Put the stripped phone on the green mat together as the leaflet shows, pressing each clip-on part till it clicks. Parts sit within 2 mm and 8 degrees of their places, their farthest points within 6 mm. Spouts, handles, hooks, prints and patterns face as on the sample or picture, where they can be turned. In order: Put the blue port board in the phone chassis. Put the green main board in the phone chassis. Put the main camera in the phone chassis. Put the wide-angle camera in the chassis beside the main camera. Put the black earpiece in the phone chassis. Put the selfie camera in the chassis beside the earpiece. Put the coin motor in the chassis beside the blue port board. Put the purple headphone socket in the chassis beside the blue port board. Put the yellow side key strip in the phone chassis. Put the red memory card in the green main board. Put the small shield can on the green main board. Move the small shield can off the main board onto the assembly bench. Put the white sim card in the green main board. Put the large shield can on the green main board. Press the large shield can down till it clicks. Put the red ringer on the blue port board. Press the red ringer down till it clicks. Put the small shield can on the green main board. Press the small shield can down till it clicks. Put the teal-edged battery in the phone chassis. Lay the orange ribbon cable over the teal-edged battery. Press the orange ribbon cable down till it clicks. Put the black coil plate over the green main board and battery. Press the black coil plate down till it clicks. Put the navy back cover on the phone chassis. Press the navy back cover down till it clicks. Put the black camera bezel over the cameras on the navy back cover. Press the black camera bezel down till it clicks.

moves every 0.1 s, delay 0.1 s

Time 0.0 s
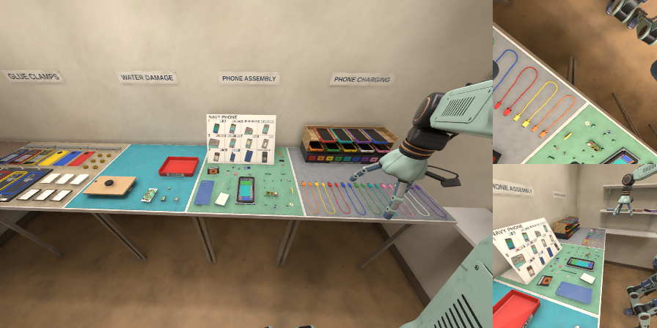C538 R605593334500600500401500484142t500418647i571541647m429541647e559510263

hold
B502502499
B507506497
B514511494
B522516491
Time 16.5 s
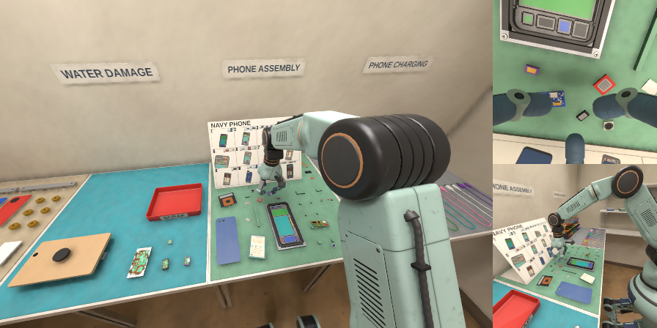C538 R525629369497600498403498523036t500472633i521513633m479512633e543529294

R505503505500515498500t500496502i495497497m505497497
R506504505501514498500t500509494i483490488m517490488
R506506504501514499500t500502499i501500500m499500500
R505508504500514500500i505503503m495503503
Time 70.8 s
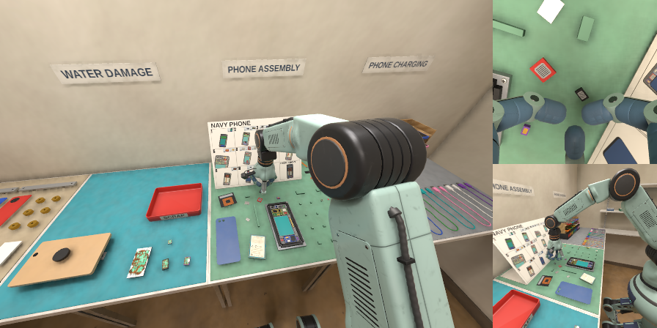C538 R520633375500600504502496600019t500482632i515509632m485508632e540532296

R499509503
R499506501500499500500
R500503500
hold
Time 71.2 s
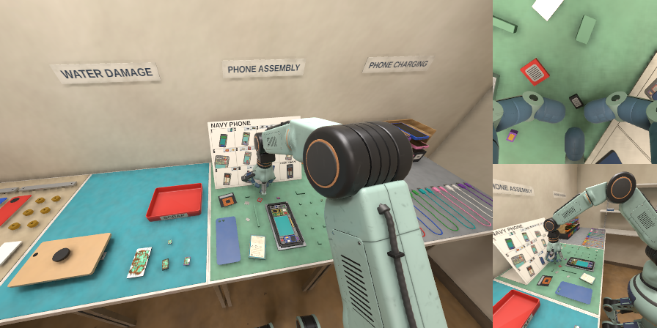C538 R519635375499600504498496600020t500482632i515509633m484509632e540533298

hold
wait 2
R500501500501500499500
R499502500
R499504500
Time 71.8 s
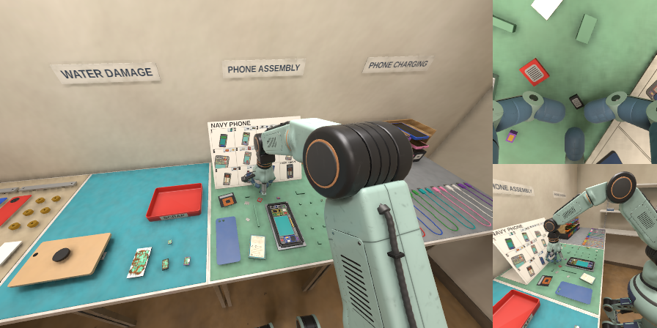C538 R519636375500600505498495600020t500482632i515509633m484509632e540533298

R500505500
R501505500
R500505500
R500505500
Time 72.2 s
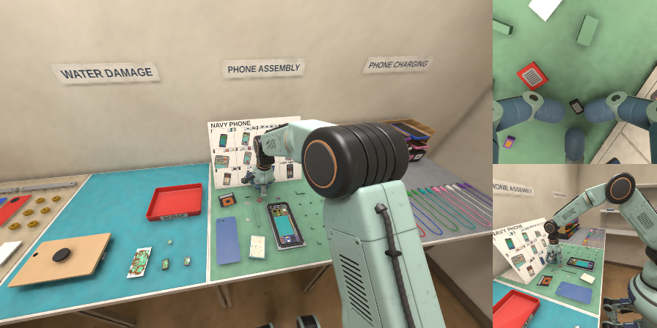C538 R519638375500600505498495600020t500482632i515509633m484509632e539534299

R500505500
R500505500
R500504500
R500503500
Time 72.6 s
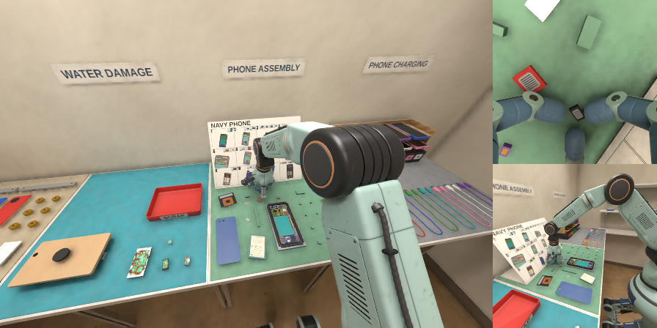C538 R519640375500600505498495600020t500482632i515509633m484509632e539535299

R500502500
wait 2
Rt500505501i496497500m504498500
hold
Ri496497500m504498500
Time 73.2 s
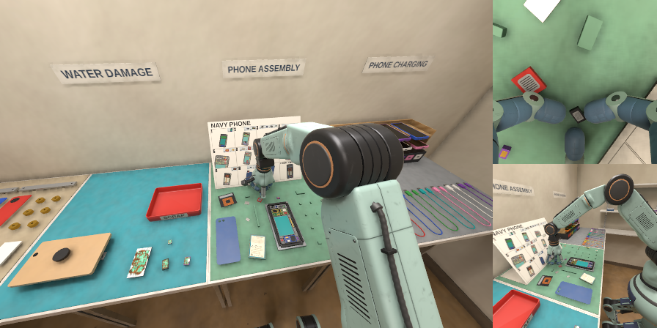C538 R519641375500600505498495600018t500483632i515509633m485509632e539535300

Rt500504500i496498500m504498500
Ri496498500m504498500
Rt500499500i499500500m501500500
Rt500501498i497498497m503498497
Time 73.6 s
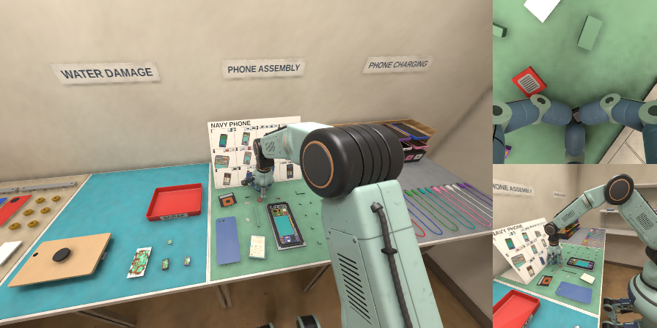C538 R519640375500600505498495600009t500488633i511506633m489507633e539535300

Ri496498497
R500501500
Ri497498498m503499498
hold
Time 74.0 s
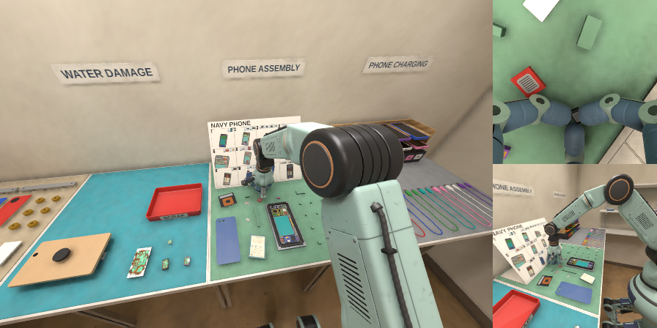C538 R519641375500600505498495600010t500487632i511506632m489506632e539535299

hold
R500497500
R501493500
R503485497500503501500
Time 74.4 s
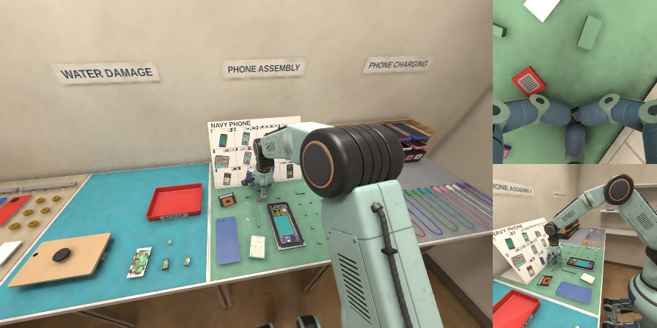C538 R519640375500600505498495600009t500487632i511506632m489506632e539535299

R506481492499509501500
R512484484499519501500
R518489476498528501500
R522495472498532501500
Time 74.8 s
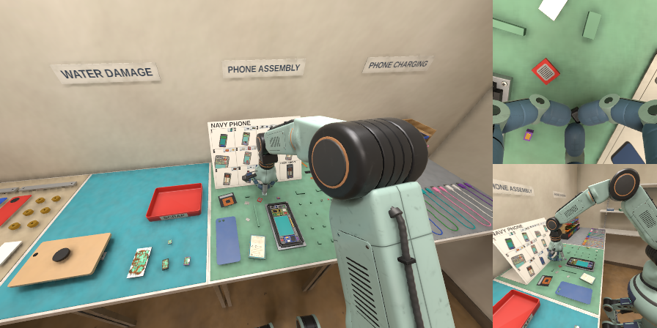C538 R523633370500600504518496598009t500487632i511506632m489506632e543528292

R522499472498533500500
R521501472498532500500
R521502473498531500500
R517506478498525500500
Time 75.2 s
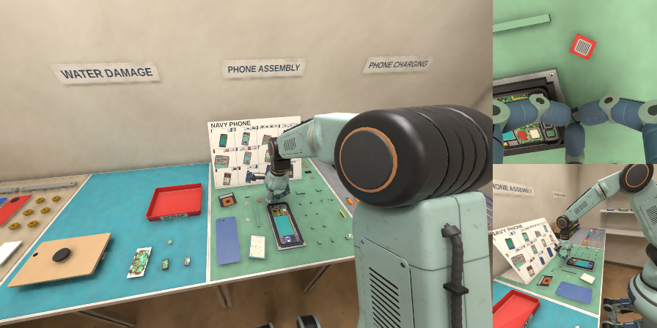C538 R533633358500600502562499578009t500487632i511506632m489506632e547522284

R511510486498517500500
R505508493499509500500
hold
R500500499
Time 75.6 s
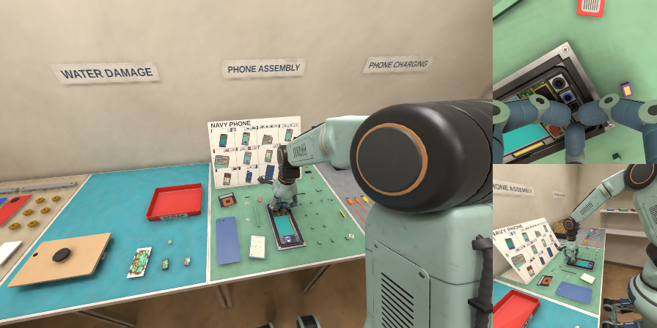C538 R537636353499600500578500563009t500487632i511506632m489506632e547521283

hold
hold
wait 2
R500501500
R500502501
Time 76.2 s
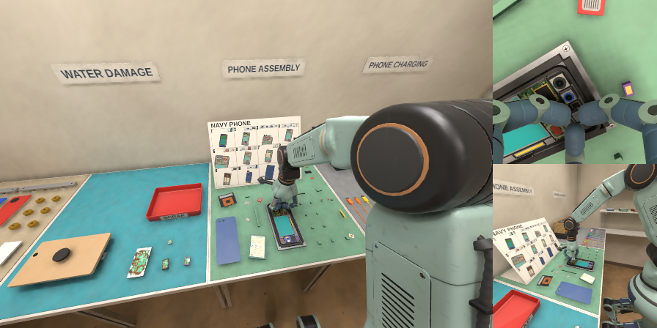C538 R537636352500600500578500563009t500487632i511506632m489506632e547521284

R500503501
Ri498499499m503497498
R500501500
hold
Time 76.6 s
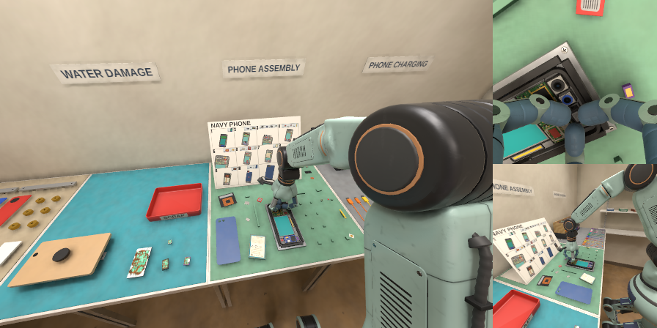C538 R537637353500600500578500563009t500487632i511506632m489506632e547521284

Rm502498498
hold
hold
R500500499
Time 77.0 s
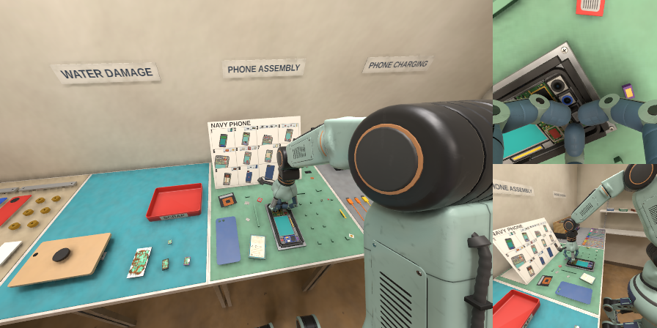C538 R537637353500600500578500563009t500487632i511506632m489506632e547521284

hold
hold
hold
Rt500501500i499500500m501499499
Rt500499500i499500500m501500500
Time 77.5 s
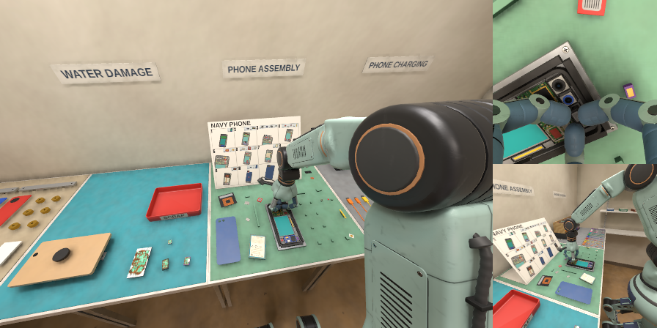C538 R537637352500600500578500563009t500487632i511506632m489506632e547521284

Rt500498500i502501500m498501500
hold
Ri503502500
Rt500499500
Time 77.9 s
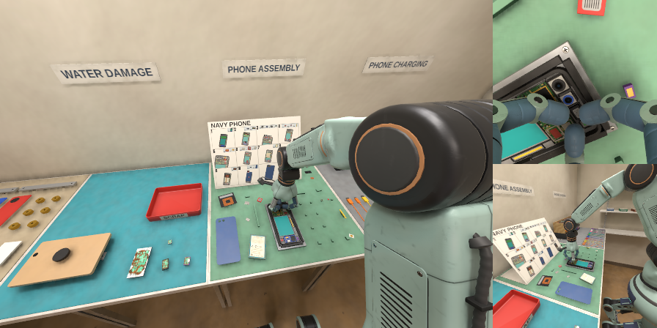C538 R537637352500600500578500563013t500486632i512506632m487507632e547521284

Rm499501500
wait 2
R500498500
R500496500
R500494500
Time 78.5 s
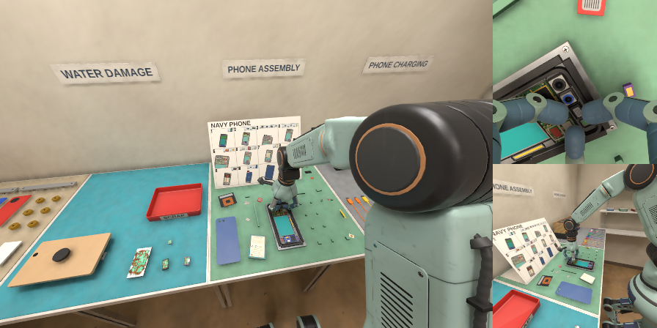C538 R537636352500600500578500563015t500485632i514508632m486508632e547521284

R500493500
R500495500
R500498500
hold
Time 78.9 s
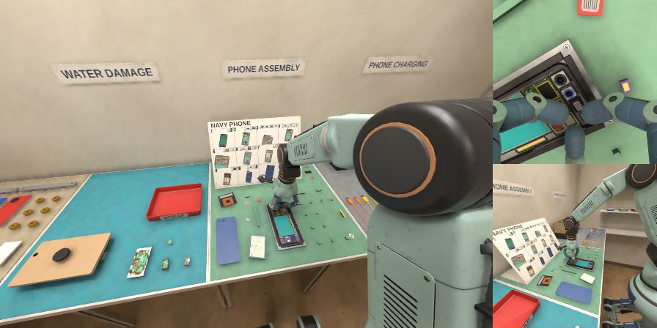C538 R537634352500600500578500563015t500485632i514508632m486508632e547520283

Rt500499501
R502500500t500500501
R512498502500501500500t500503498i496498497m504497497
R524496505500503500500t500501500i499500500m501500500
R537497508500505500500t500504498i494497497m506497497
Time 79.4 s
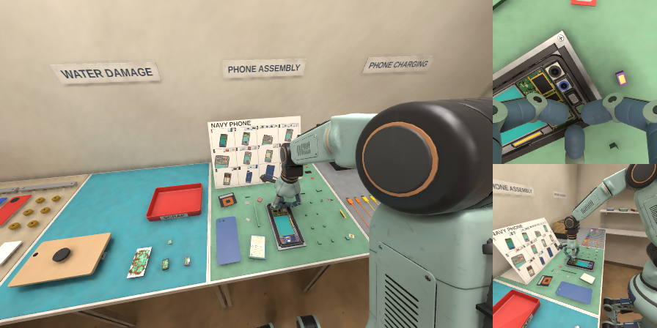C538 R542633354500600500579500561011t500486631i512507631m488507631e549520283

R547499510500506500500t500499501i501501502m499501502
R551500510500507500500
R553500510500507499500
R552500511500507499500
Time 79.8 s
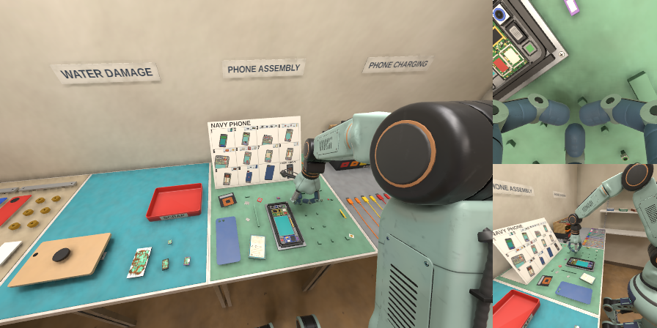C538 R563632358499600500585501553013t500486632i512507632m488507632e556522286

R550501510500507499500
R541503508500505499500
R530504506500504500500
R516502503
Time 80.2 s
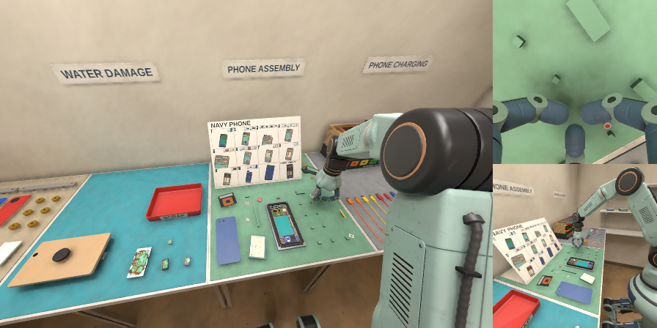C538 R581634361499600500589501546013t500486632i512508633m487507633e562525290

hold
R500500500
hold
R500500500500499499500
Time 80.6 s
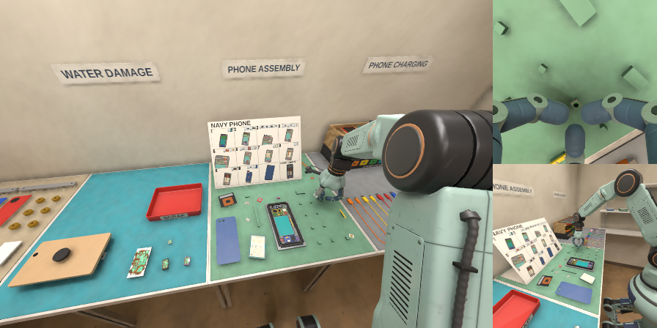C538 R583634362499600500589501545013t500486632i512508633m487507633e563526290

R500501500500496499500
R500502500500492500500
R500502500500490500500
R500502500500490500500
